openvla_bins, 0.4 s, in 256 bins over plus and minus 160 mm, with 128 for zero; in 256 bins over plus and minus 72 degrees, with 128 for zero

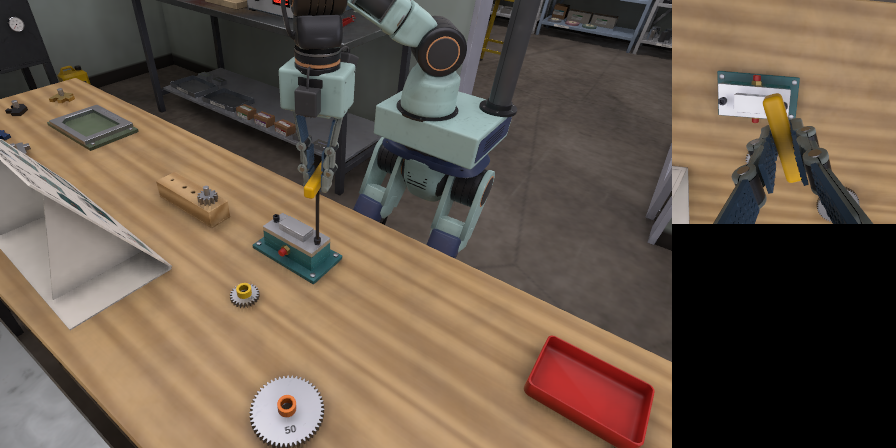R -30 -78 719, -3 78 63, 95 21 -22, 17. Base. Camera 596, 3 -78 -63

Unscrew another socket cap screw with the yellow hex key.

128 121 122 128 123 124 0 128 128 128
